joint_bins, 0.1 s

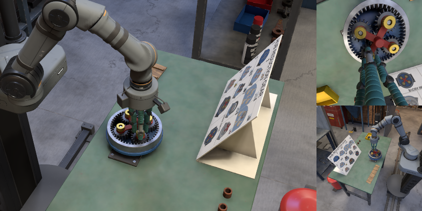R joints 45 -59 25 107 -15 57 156, 508 -25 92, 0 0 -100, -39 92 0, 25. Torso joints 753. Base. Camera 858 -919 1135, -22 68 -70, 94 34 3

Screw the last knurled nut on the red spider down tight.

127 127 127 129 126 127 131 78 128 128 128 128
